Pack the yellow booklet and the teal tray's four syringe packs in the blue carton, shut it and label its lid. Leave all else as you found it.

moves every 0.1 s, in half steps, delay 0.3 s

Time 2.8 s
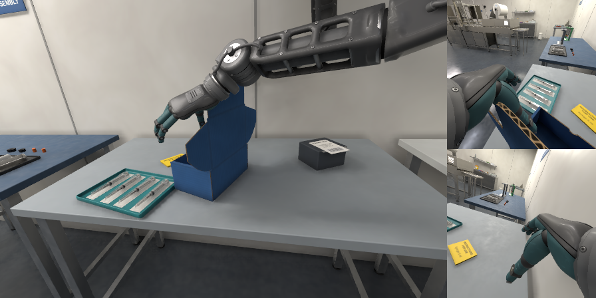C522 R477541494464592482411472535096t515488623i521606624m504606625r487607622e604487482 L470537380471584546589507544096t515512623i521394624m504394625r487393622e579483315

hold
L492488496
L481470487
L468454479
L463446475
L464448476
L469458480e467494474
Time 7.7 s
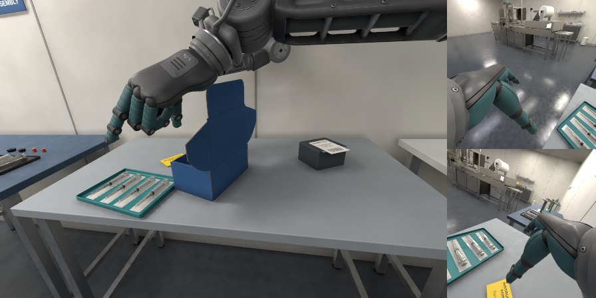C522 R431542441476592468404472491071t515488623i516605624m506543574r490540567e546487487 L470522325453584528560507580072t515512623i515395624m506456574r490460566e599481317

B522484581
B522482583
B522480584
B522478585
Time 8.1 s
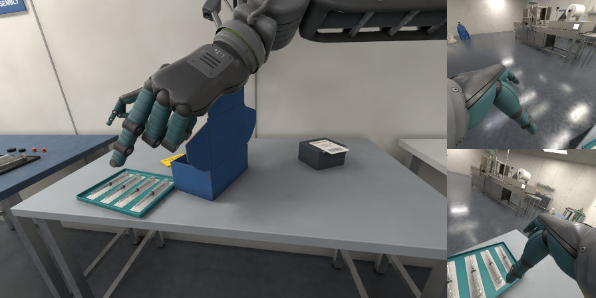C522 R415541411484592463409472469071t515488623i516605624m506543574r490540567e516487483 L480522307447584516539507592072t515512623i515395624m506456574r490460566e608481330

B520476586
B518475586
B516474585
B514473585
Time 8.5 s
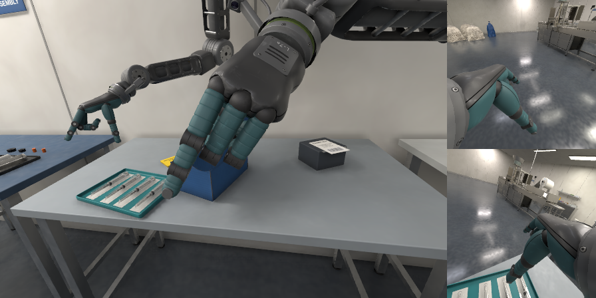C522 R406541378494592461420472447071t515488623i516605624m506543574r490540567e485487474 L496522295445584502515507599072t515512623i515395624m506456574r490460566e613481350

B513474584
B511474582
B508474581
B506475579
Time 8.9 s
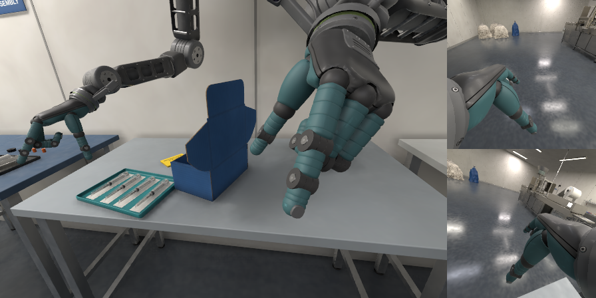C522 R406542348505592460436472428071t515488623i516605624m506543574r490540567e458487460 L514522290446584488489507599072t515512623i515395624m506456574r490460566e614481374

B505476576
B503477573
B501479571
B500481567
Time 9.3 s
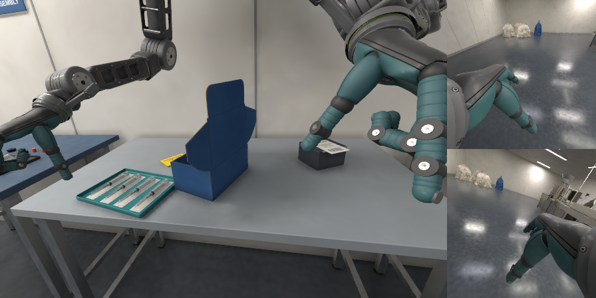C522 R414541323514592463456472415071t515488623i516605624m506543574r490540567e438487445 L533522293451584476465507593072t515512623i515395624m506456574r490460566e610481398

B499482563
B499484559
B498486556
B498488551
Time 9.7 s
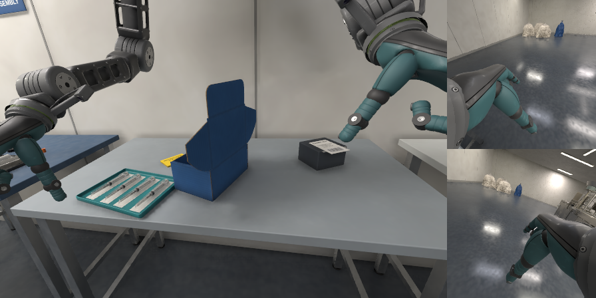C522 R428541305522592466475472407071t515488623i516605624m506543574r490540567e425487431 L550522301457584466446507584072t515512623i515395624m506456574r490460566e603481420

B498489546
B497491541
B497493536
B498494531
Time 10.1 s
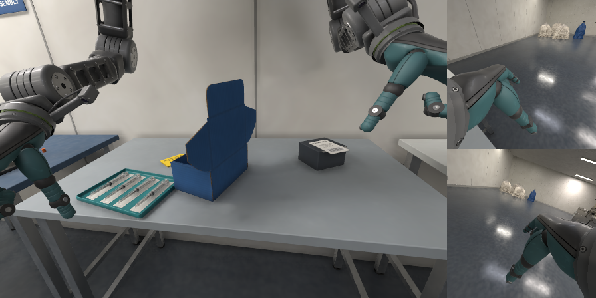C522 R441542295527592471490472404071t515488623i516605624m506543574r490540567e419487419 L563522311463584459433507574072t515512623i515395624m506456574r490460566e596481436

B499495526
B499496520
B499497514
B499498509
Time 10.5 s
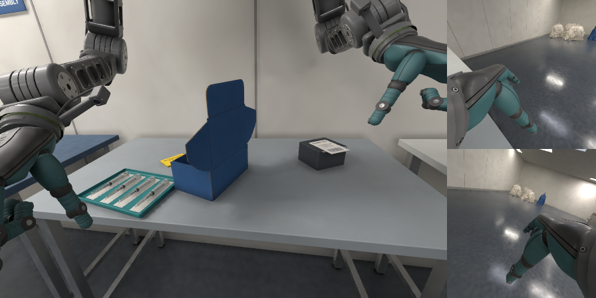C522 R452541290530592473500472404071t515488623i516605624m506543574r490540567e416487412 L571522319468584455426507567072t515512623i515395624m506456574r490460566e591481446

hold
hold
hold
L475494493499506498500t500495502i500510502
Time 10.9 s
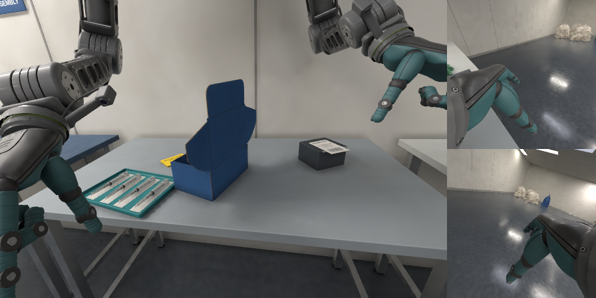C522 R455541289531592475504472404071t515488623i516605624m506543574r490540567e416487409 L573522322470584454423507564072t515512623i515395624m506456574r490460566e589481449

L450486484499514498500t500488501i500517501
L423480478498520497500t500489501i500516501
L409476478498524497500t500488500i500511500e492514464
L398476484498526497500t500489500i500513500e490512465
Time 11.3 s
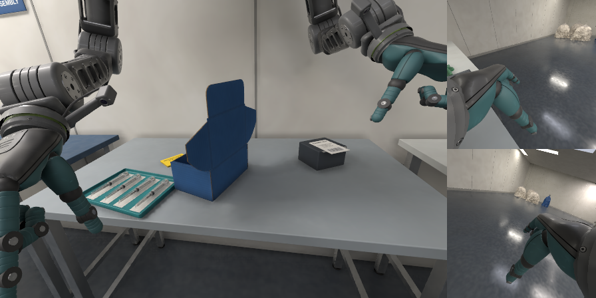C522 R455541289531592475504472404071t515488623i516605624m506543574r490540567e416487409 L570521321469584455425508566067t515510624i515400625m506456574r490460566e589482447

L395478490498526497500t500488500i500512500e484512467
L395480500498526497500t500488500i500512500e480512472
L397480506498524497500t500489500i500505500e478512476
L399482512498524497500t500490500i500504500
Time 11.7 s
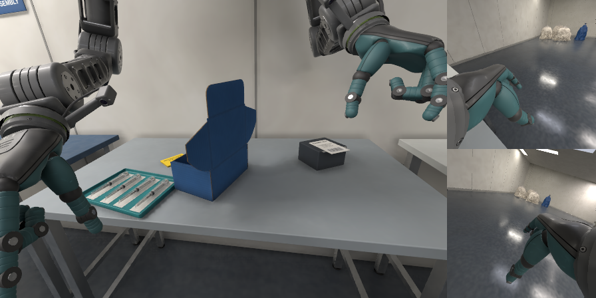C522 R455541289531592475504472404071t515488623i516605624m506543574r490540567e416487409 L550516317463584460438511578042t515495624i515418626m506456574r490460566e586485440

L398486518499524498500t500492499i500511498m500500499r500500499
L399488527500522500500t500499500i500502500m500500501r499500500
L401488533500522500500t500493499i500508499m500501500r500500499
L402492542502522499500t500500501i500496501m500500501r500500501e475506496
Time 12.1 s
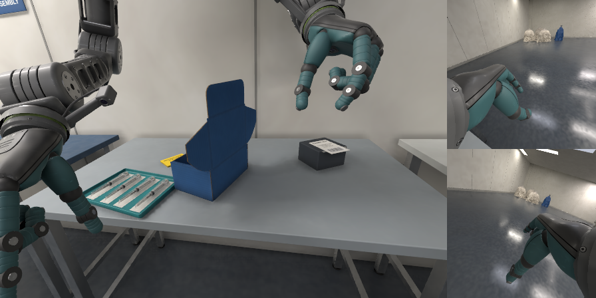C522 R455541289531592475504472404071t515488623i516605624m506543574r490540567e416487409 L527512319459584466454513588025t515482624i516427625m506456574r490460566e580488436

L406494547502520499500t500499500e477504499
L409496552502520499500
L413500556502520499500i499498500
L417504563502518499500
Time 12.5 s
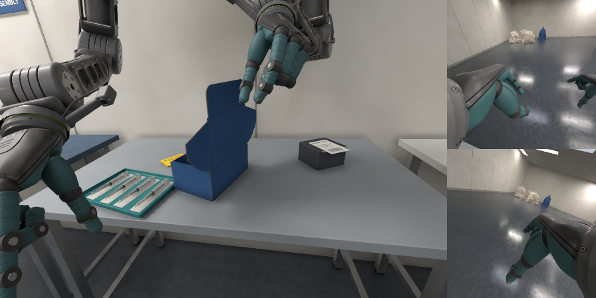C522 R455541289531592475504472404071t515488623i516605624m506543574r490540567e416487409 L505510327455585473469513594018t515477624i516431625m506457574r490460566e574489435

L421506568503518498500
L425510574505518497500e479500519
L430512578504518495500e485498520
L438516582504516495500e487496526
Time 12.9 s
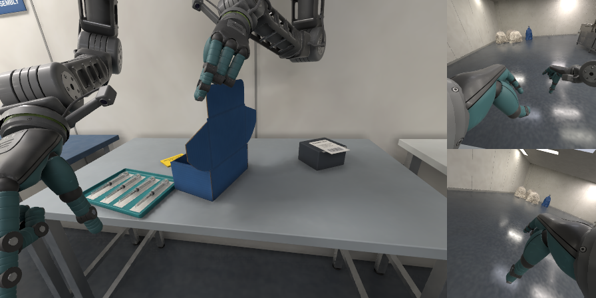C522 R455541289531592475504472404071t515488623i516605624m506543574r490540567e416487409 L486511341453586481483513598021t515478624i515428625m506456574r490460567e567489439

L445518585504516495500
L453522589504516492500
L459528592506516491500
L469532595505514489500
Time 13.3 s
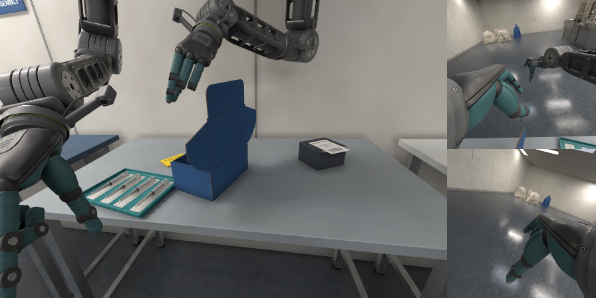C522 R455541289531592475504472404071t515488623i516605624m506543574r490540567e416487409 L472514358454588489496510599021t515478624i515428625m506456574r490460567e564489444

L477534597504514488500e509488533
L488540598502516486500e516488530
L498542594501516484500e519486531
L508544595500516483500e523484530
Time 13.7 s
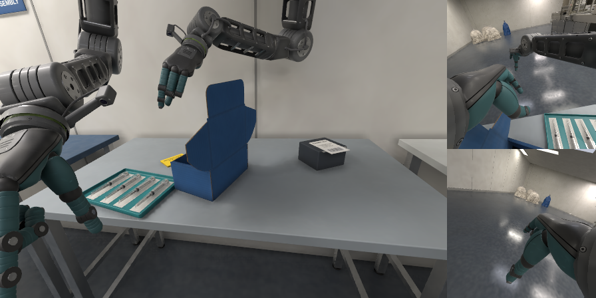C522 R455541289531592475504472404071t515488623i516605624m506543574r490540567e416487409 L464520379460592497508507599021t515478624i515428625m506456574r490460567e563486453

L517548591499516481500e528484527
L529552587499516481500e532484524
L536552582498516480500e535484522
L542552581495518479500e539484517
